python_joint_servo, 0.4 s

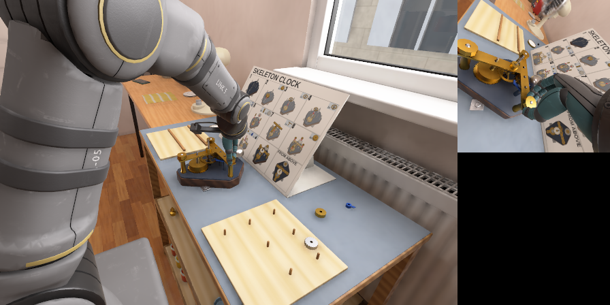R joints -7 18 29 110 11 20 -29, 430 293 88, -1 -1 -100, 61 79 -1, 18, tips 12 23 104, 20 54 105, 6 55 105. Torso joints 450. Base. Camera 157 -197 428, 41 76 -50, 88 -47 1
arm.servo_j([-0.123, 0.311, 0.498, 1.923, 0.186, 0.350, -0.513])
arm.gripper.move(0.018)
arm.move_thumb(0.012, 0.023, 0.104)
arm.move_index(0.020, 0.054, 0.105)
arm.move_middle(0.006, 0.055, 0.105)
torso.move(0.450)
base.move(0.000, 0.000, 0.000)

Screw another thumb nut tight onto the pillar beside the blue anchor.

arm.servo_j([-0.997, 0.270, -0.271, 1.941, -0.564, 0.428, 0.966])
arm.gripper.move(0.004)
arm.move_thumb(0.013, 0.033, 0.102)
arm.move_index(0.019, 0.048, 0.103)
arm.move_middle(0.005, 0.047, 0.102)
